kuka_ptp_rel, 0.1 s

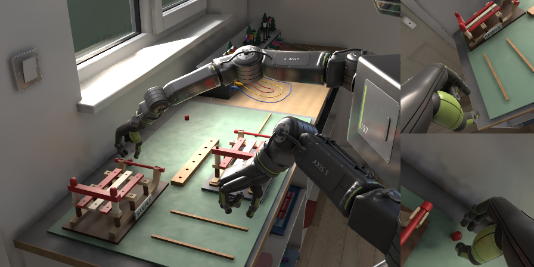R joints 89 34 -117 44 -101 44 -126, 693 -405 48, -1 0 -100, 87 -50 -1, 28, tips 15 25 124, 23 69 125, 6 68 125, -10 40 66, -21 39 60. L joints 91 51 -84 125 65 -72 54, 442 118 186, 0 0 -100, -91 41 0, 17, tips 15 -24 124, 15 -70 126, 6 -44 74, -10 -40 66, -21 -40 59. Torso joints 330. Base. Camera 602 870 763, -10 -88 -46, -99 12 -2

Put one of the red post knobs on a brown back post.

R: GRIP(28.3)
L: GRIP(17.6)
